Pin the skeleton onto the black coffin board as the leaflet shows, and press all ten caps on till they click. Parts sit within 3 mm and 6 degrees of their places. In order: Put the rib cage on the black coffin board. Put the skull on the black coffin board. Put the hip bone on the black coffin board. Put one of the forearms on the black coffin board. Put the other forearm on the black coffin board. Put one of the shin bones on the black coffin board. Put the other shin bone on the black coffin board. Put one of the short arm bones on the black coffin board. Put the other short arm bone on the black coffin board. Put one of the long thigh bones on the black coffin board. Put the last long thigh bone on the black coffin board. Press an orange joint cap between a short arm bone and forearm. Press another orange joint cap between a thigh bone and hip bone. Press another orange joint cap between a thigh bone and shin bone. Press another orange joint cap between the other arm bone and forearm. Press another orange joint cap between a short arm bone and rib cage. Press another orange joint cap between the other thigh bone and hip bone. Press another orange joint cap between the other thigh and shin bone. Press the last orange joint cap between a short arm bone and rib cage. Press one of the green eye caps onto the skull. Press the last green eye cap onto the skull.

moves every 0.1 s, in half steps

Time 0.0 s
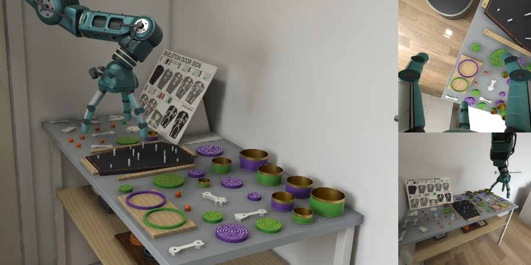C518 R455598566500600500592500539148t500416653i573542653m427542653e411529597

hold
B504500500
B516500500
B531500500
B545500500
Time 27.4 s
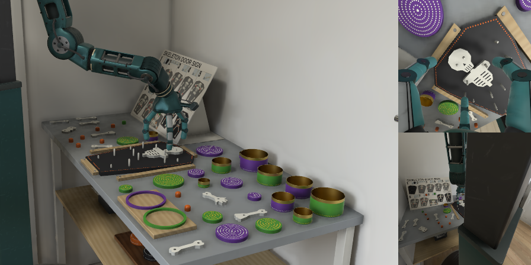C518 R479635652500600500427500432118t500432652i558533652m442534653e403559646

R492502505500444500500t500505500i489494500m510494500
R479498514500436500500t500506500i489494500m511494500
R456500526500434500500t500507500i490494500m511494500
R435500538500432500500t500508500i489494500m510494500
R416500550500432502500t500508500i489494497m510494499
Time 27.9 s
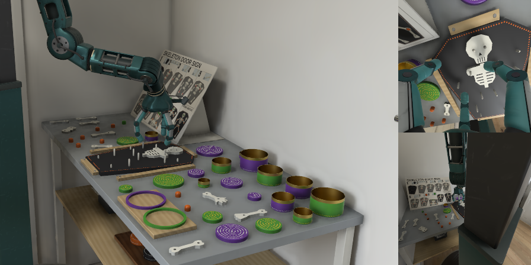C518 R469635658501600499477500403088t500442652i542524652m456525652e402560646

R409500554500434502500t500509500i490494493m510494494
R405500557502434502500t500509500i490494488m510494490
R405500557502434502500t500509500i491495487m511494486
R405500557500434502500t500512494i496498493m504498493
R405502557500434502500t500512490i497498495m504498493
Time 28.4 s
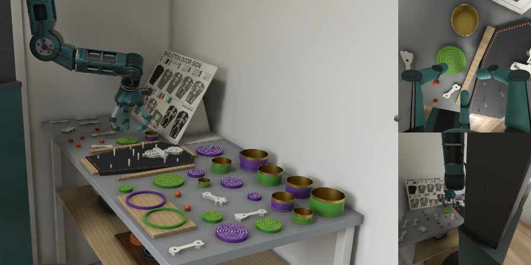C518 R444635673500600499537499407056t500457650i529517638m470517639e388562648

R403502557500432500500t500511487m502499497
R403500559502432502500t500509492i498499498
R403500559502434502500t500508499i492496496m508496496
R405500557500434502500t500499500i501500500m501500500
R405500557500440502500t500500497i501500500
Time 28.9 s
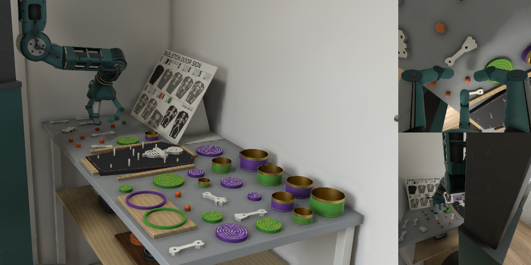C518 R419635688501600499583499445042t500468641i525514635m475514635e378561645

R405500557500448502500t500498497i504502502
R407502559502462502500t500501498i502501501
R405502559502478502500t500501498m499501500
R413512554502492502500
R424528545
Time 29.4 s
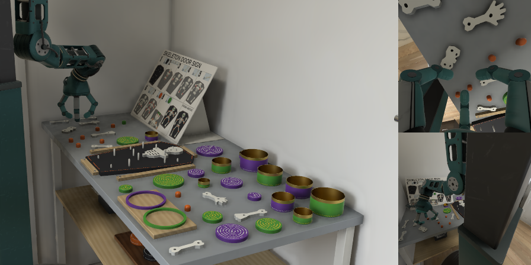C518 R395636702501600499594499467046t500468636i527516637m473516636e379561641

R447534533
R470530521
R487522511
R496514504
R500508502
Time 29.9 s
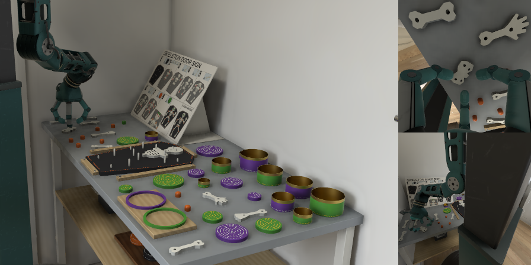C518 R389643706500600500594500466046t500468636i527516637m473516636e381561643

hold
R500502500500500500500
R500500500
hold
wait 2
R502512498
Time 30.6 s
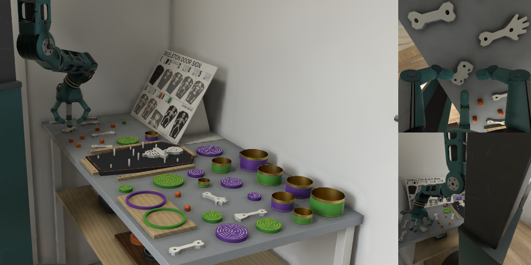C518 R389643706500600500594500466046t500468636i527516637m473516636e381561643

R502524496500502500500
R502528498
R500524500
R500518500
R500510500
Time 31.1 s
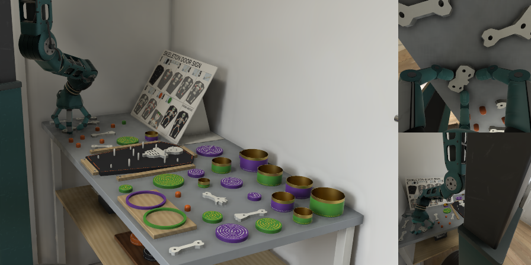C518 R389649705500600500594500465046t500468636i527516636m473516636e382562645

hold
R500502500
Rt500502500i498499500m502499500
Rt500504500i496498500m504498500
hold
Rt500505500i496498500m504498500
Rt500504500i496498500m504498500
